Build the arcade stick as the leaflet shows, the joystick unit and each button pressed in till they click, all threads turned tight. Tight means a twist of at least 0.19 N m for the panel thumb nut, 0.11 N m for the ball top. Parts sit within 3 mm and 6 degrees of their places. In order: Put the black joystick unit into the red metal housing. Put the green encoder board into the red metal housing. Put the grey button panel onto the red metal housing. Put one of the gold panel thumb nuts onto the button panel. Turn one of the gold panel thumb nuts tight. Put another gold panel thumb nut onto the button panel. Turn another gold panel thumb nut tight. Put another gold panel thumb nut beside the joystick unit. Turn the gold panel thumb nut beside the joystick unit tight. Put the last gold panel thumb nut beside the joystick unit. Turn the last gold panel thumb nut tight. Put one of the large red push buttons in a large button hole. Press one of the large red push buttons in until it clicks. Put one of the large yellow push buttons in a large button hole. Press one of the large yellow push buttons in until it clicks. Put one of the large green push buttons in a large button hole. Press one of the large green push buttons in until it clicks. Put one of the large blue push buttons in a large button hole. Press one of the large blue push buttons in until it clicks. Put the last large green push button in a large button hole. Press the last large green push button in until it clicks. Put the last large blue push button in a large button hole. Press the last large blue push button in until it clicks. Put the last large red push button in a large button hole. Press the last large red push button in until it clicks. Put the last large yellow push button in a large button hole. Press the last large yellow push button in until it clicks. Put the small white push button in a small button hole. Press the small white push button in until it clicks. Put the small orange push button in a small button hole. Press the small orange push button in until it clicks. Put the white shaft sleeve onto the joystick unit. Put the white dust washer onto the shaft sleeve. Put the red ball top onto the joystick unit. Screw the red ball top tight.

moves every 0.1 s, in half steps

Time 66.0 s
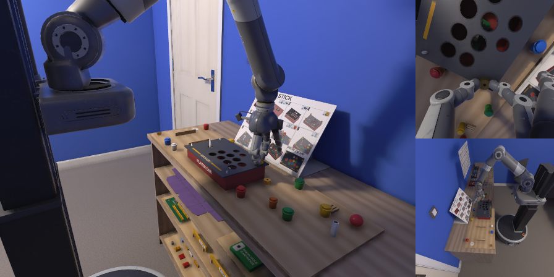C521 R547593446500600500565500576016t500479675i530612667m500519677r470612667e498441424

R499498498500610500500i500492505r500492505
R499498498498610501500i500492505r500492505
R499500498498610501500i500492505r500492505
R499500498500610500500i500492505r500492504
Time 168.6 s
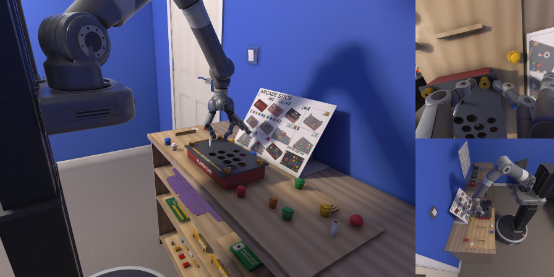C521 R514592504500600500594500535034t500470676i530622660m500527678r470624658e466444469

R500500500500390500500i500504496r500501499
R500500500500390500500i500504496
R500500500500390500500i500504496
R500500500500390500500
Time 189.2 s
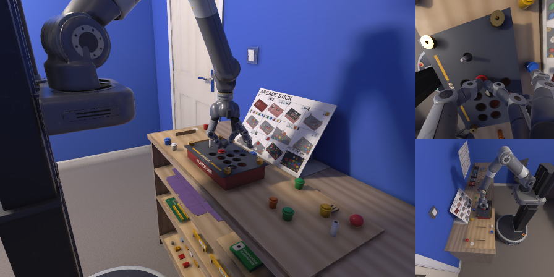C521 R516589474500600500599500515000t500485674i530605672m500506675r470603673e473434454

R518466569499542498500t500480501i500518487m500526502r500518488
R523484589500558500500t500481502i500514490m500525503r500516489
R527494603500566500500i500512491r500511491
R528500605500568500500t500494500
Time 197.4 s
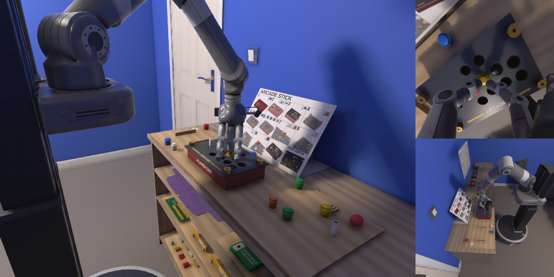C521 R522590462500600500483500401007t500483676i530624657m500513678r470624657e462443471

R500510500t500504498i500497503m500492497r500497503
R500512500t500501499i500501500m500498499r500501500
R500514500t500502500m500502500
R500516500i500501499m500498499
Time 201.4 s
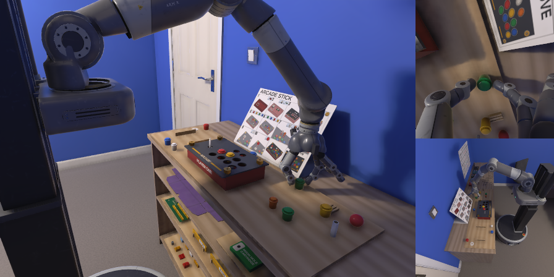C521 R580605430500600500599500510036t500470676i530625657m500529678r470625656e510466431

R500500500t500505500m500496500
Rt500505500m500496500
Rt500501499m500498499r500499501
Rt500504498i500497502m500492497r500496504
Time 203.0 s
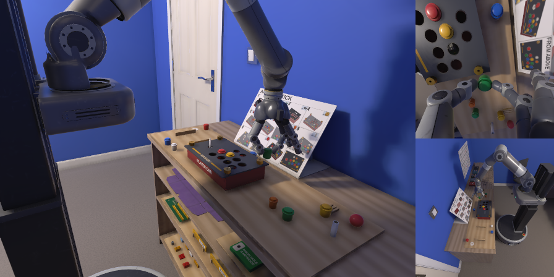C521 R552583443501600500597499523028t500474675i530602673m500525677r470600675e489436437

R412500539500488500500
R417512536500488500500
R426520533499488503500i500497501r500498501
R447522525499492503500
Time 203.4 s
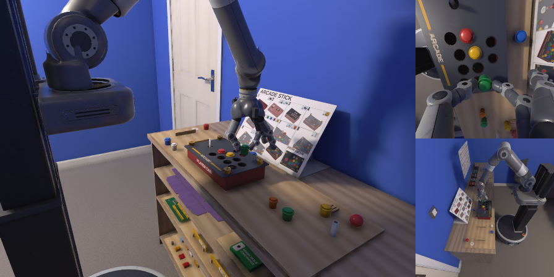C521 R532584452500600500594500533028t500474675i530598675m500525677r470599675e481431441

R467518515
R484510508501498502500i500498501r500498500
hold
Rr500498500
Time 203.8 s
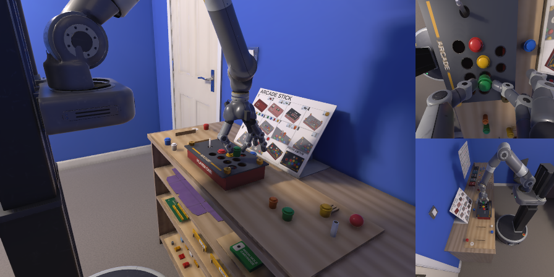C521 R527587454500600500594500535028t500474675i530596676m500525677r470595676e481431442

hold
R500500500
R500504500
R500508500
R500514500
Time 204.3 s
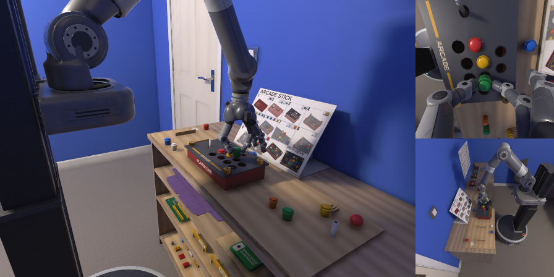C521 R527587454499600500594500535028t500474675i530595676m500525677r470594676e481432442

R500520500
R500522500
R502518499
R502512499
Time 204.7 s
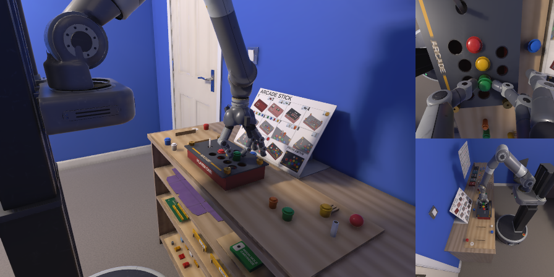C521 R528592454499600500594501535028t500474675i530595676m500525677r470594676e484435443

R500508500
R498504501
hold
hold
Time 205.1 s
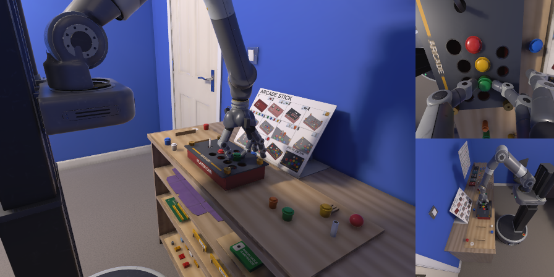C521 R527593454499600500594500535028t500474675i530595676m500525677r470594676e485436443

hold
Rt500504499m500493498
R500500500499498498500t500499500m500499500
Rt500498500m500501500
R500498500t500497500m500503500
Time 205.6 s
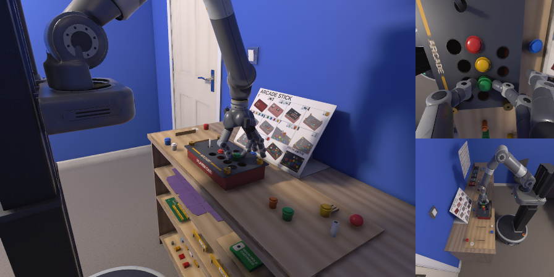C521 R527593454500600500593500536031t500472675i530595676m500526678r470594676e484436444

R502496499t500497500m500503500
R500494500i500502499r500502499
R500492500t500498500i500513493m500502500r500513493
R500488500t500504500i500530481m500496500r500530481
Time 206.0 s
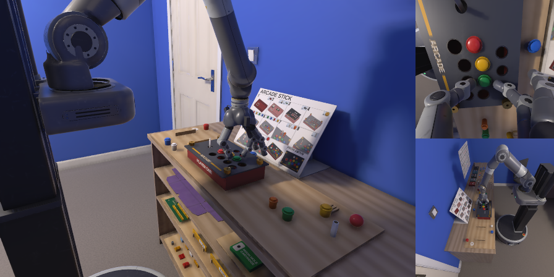C521 R528591454500600500593500536037t500469676i530603673m500529678r470602672e484435443

R500490500
R502492499
Rt500504500m500496500
R503498501t500504500m500496500
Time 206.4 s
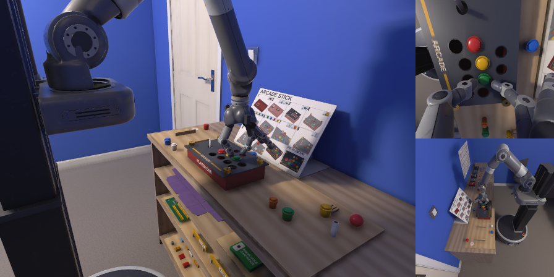C521 R528590454500600500593500536026t500474675i530623658m500524678r470624657e483434443

Rt500504500m500496500
R503500501t500504500m500496500
Rt500504500m500496500
R501500502t500504500m500496500
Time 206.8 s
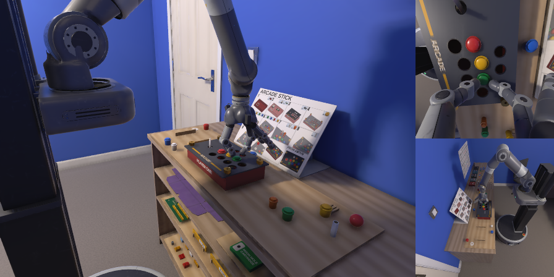C521 R528590454500600500593500536018t500478675i530624658m500519678r470624657e483434443

Rt500504500m500496500
R500502500t500504500m500496500
R500506500t500504500m500496500
R500510500t500499500m500499500
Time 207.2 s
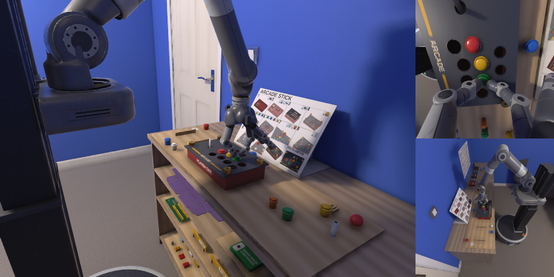C521 R528591455500600500593500536008t500483675i530624658m500514678r470624657e483434443

R500514500t500504498i500499500m500492497r500498502
R500514500t500502500i500501499m500498500r500501500
R500512500t500504499i500501499m500494498r500499501
R502514499i500501499m500493498r500496503
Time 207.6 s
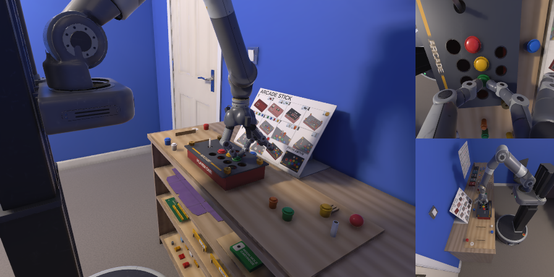C521 R528592455500600500593500536006t500484675i530621660m500513677r470622659e484435444

Rt500504499i500499501m500492497
Rt500505499i500498502m500491497r500498501
Rt500506498i500498502m500490496r500501499
Rt500507498i500497502m500489495r500502499
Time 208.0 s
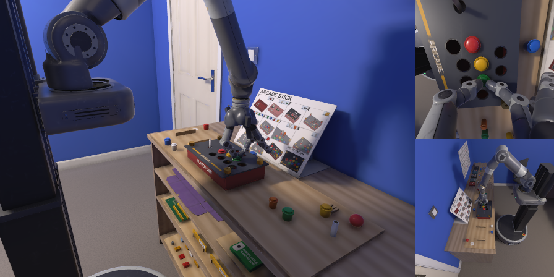C521 R528592455500600500593500536003t500485674i530618663m500511677r470614666e484435444

Ri500497502m500488495r500502498
R500506500
R501496502500502500500t500507498i500503497m500488495r500500499
R508484514500514500500t500500499i500505496m500496498r500502498
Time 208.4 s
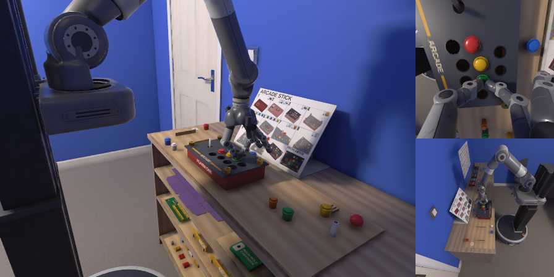C521 R529591455499600500594501534002t500484675i530611668m500510676r470615665e484435444

R519474528502532499500t500489501i500509493m500511501r500507495
R535476551501554497500t500481501i500508494m500525503r500509493
R542492566500572500500t500481502i500507494m500524503e477534570
R548502576500580500500i500505496e479548578
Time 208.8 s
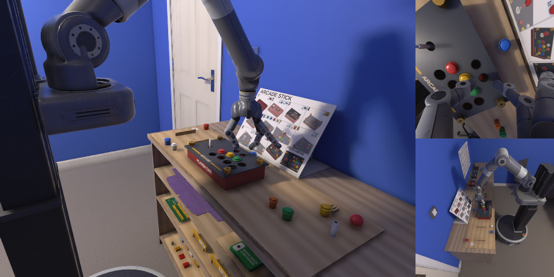C521 R536588467500600500599500489038t500468676i530617663m500530678r470622660e479438453

R549506578500582500500i500505496r500503497e485558572
R548518572500580500500r500504496e492566563
R545528566499574498500i500505496e496570556
R533528550499556498500i500504496e499558540
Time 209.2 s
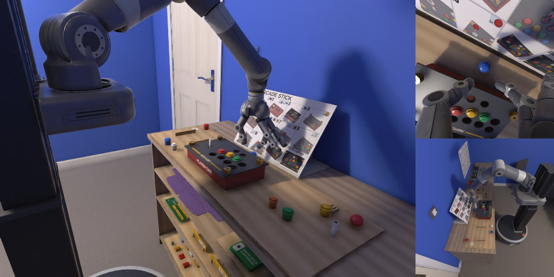C521 R546592482499600499577500436045t500465676i530622659m500533678r470622660e477453468

R520522533501534497500r500503497e501540525
R510512513502516499500
R504504502502504499500
hold
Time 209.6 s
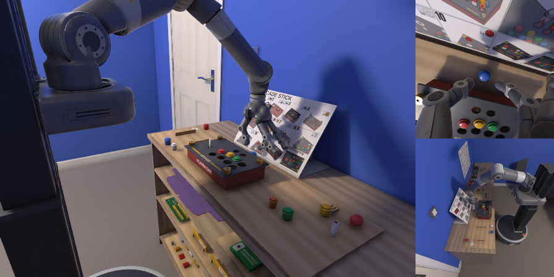C521 R548594485500600500569500427045t500465676i530624657m500533678r470621660e478458471

Rr500503497
hold
R500506500
R500514500r500503497
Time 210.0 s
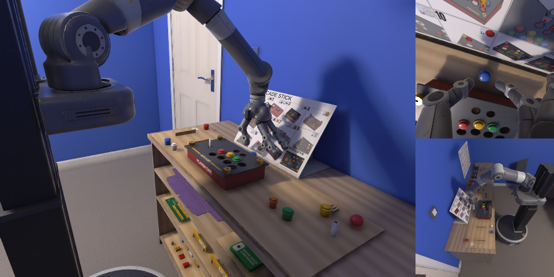C521 R548595485500600500569500428045t500465676i530625657m500533678r470620661e478458471

R500528500
R501538502r500503497
R501538502r500503497
R500532500t500505500m500496500r500506494
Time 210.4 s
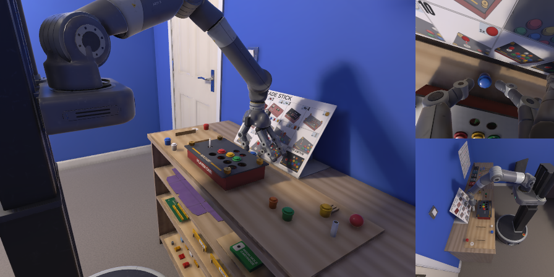C521 R549603485500600500569500428045t500465676i530625657m500533678r470617663e480463472

R499522498m500495500
R502510499t500506500m500495500
Rt500505500m500495500
Rt500505500m500495500
